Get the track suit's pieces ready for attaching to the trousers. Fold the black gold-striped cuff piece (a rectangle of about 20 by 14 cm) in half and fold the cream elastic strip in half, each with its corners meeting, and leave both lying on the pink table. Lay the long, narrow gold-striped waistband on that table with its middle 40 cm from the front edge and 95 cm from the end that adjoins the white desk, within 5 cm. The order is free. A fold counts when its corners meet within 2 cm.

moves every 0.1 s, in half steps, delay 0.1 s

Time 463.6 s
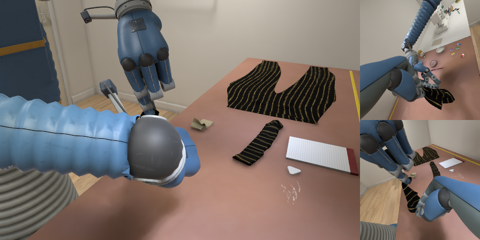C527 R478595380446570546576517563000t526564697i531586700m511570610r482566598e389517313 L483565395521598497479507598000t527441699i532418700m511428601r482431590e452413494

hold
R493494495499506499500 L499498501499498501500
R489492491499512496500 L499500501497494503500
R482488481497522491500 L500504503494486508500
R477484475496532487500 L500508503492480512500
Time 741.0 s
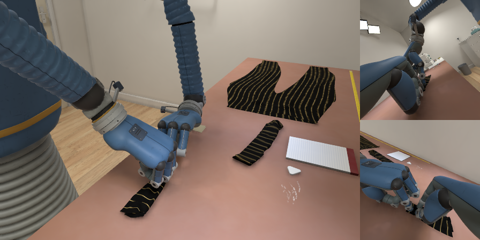C527 R485623402506598520592502461000t528561696i531587698m511572601r482569590e406483332 L488625414482574435520567571000t537430629i531421699m510430620r481435607e486497493

R497498500 Li500502499
Rt500508498 Li500502499
L497498500i500503499
Li500503499
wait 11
Li501504498
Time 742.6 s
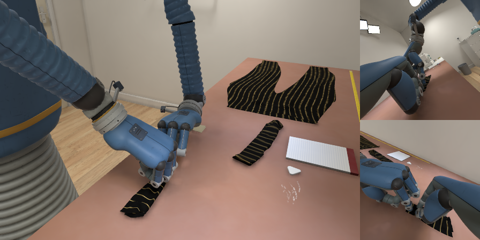C527 R485623402506598520592502461000t527562696i530587698m511572601r482569590e406482333 L488624414482574435520567571000t537430629i532423698m510430620r481435607e486496493

Li501505498
Li501507497
Li502510496
L497498500i502511496
Li502512496
hold
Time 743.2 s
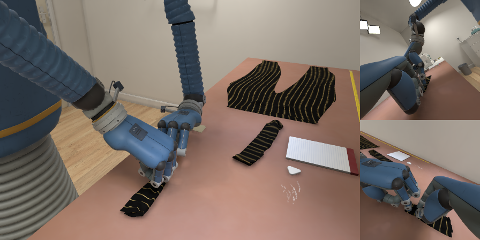C527 R485623402506598520592502461000t527562696i530587698m511572601r482569590e406482333 L488624413482574435520567571000t537430629i533428697m510430620r481435607e486496493

hold
Li501506497
L497502500
hold
Li501508497
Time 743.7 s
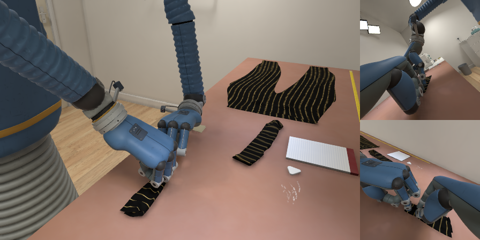C527 R485623402506598520592502461000t527562696i530587698m511572601r482569590e406482333 L488624413482574435520567571000t537430629i533429696m510430620r481435607e486496493

hold
Li502509496
Li501505497
Lt500498499i501504498
Li501507497
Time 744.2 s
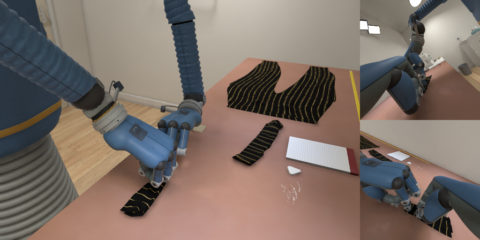C527 R485623402506598520592502461000t527562696i530587698m511572601r482569590e406482333 L488624413482574435520567571000t537430629i533429696m510430620r481435607e486496493

hold
L496504501i501508497
hold
L497506500
L496508498i501505497
